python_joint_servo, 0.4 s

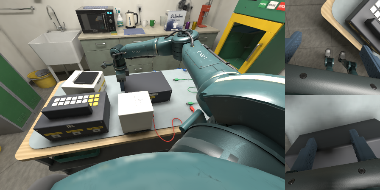R joints 93 41 -109 72 -82 73 -32, 566 -285 109, 3 2 -100, 88 -48 2, 60. L joints 123 49 -99 101 -77 92 50, 483 234 369, 26 -1 -96, -1 -100 1, 105. Torso joints 479. Base. Head -40 45. Camera 94 -49 539, 54 -46 -71, -64 -77 0
right.servo_j([1.630, 0.718, -1.901, 1.260, -1.428, 1.269, -0.557])
right.gripper.move(0.060)
left.servo_j([2.152, 0.863, -1.727, 1.759, -1.352, 1.606, 0.876])
left.gripper.move(0.105)
torso.move(0.479)
base.move(0.000, 0.000, 0.000)
head.move(-0.699, 0.784)

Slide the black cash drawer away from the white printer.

right.servo_j([1.636, 0.766, -1.916, 1.282, -1.446, 1.289, -0.568])
base.move(0.000, 0.000, 0.001)
head.move(-0.697, 0.784)
